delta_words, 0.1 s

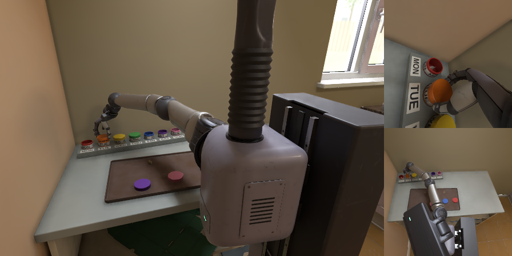R -425 391 947, 2 100 -3, -92 3 39, 52, tips 13 7 104, 20 72 105, 5 71 105, -9 35 47. Base. Camera 461, 0 35 94, 100 0 0

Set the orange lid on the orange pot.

R down 10 away 1 tipaway 0 close 15t501512499i500493500m500496499r500500500 B500500500
